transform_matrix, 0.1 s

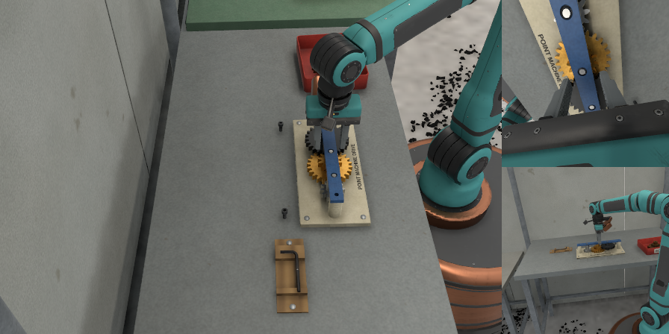R 442 299 90, 0 0 -100, 99 13 0, 44. Camera 469 1198 971, 11 -67 -73, -99 -13 -4
matrix: -0.127 0.992 -0.004 0.442 0.992 0.127 -0.002 0.299 -0.002 -0.004 -1.000 0.090; gripper: 0.044

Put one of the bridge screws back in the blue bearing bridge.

matrix: -0.127 0.992 -0.003 0.463 0.992 0.127 -0.002 0.277 -0.002 -0.004 -1.000 0.111
